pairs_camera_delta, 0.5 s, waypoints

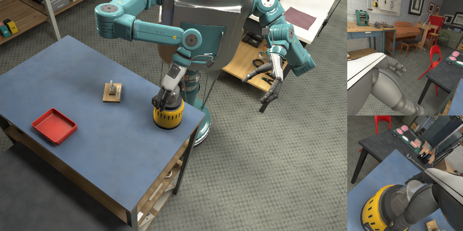R -11 -62 946, -8 58 81, -62 61 -50, 96, tips 15 -12 123, 21 106 124, 4 106 125. L 279 -90 900, -73 64 24, -48 -74 48, 84, tips 15 3 124, 21 -97 125, 4 -96 125. Base. Camera 851, 10 -59 -80

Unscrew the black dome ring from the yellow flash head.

R: position x=-1 y=-1 z=+0 rotation rx=+0.2 ry=-0.3 rz=-0.4 grip=-7 thumb thumb_x=+0 thumb_y=+0 thumb_z=+0 index index_x=+0 index_y=-15 index_z=+1 middle middle_x=+0 middle_y=-15 middle_z=+0 | L: position x=+0 y=+0 z=+0 rotation rx=+0.0 ry=-0.1 rz=+0.1 grip=+1 thumb thumb_x=+0 thumb_y=+0 thumb_z=+0 index index_x=+0 index_y=+0 index_z=-1 middle middle_x=+0 middle_y=+0 middle_z=+0 | base forward=+0 left=+0 turn_left=+0.0
